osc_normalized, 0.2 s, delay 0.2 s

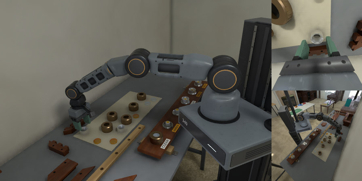R 567 -358 859, 0 0 -100, 79 62 0, 53. Base. Camera 602 584 1474, -29 -85 -45, -93 36 -6

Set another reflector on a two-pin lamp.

[0.001, -0.001, -0.057, 0.003, -0.006, 0.000, -0.13, 0.000, 0.000, 0.000]
